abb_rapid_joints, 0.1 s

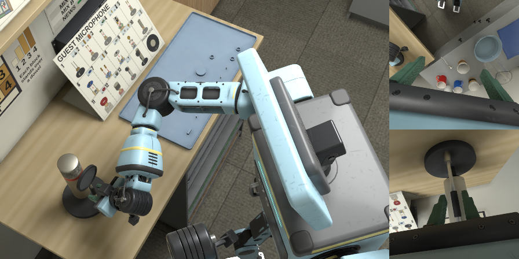R joints 86 30 -98 100 31 -101 116, 542 -232 126, 55 -54 -64, 70 72 0, 30. L joints 120 33 -67 107 -61 115 -96, 337 144 454, 0 0 -100, 0 100 0, 110. Torso joints 511. Base. Camera 388 359 1464, -12 -48 -87, -97 24 1
T_ROB_R: MoveAbsJ [86.0,30.3,-97.7,99.6,30.9,-101.2,116.0], vmax, fine, tool0;
T_ROB_R: g_MoveTo 30.4;
T_ROB_L: MoveAbsJ [119.9,33.2,-67.5,106.8,-61.0,115.3,-96.2], vmax, fine, tool0;
T_ROB_L: g_MoveTo 110.0;
Set_torso [510.7];
Set_base [0.0,0.0,0.0];

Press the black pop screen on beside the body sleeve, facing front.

T_ROB_R: MoveAbsJ [86.7,30.1,-96.3,103.1,32.3,-104.9,116.6], vmax, fine, tool0;
Set_base [0.1,0.0,0.0];
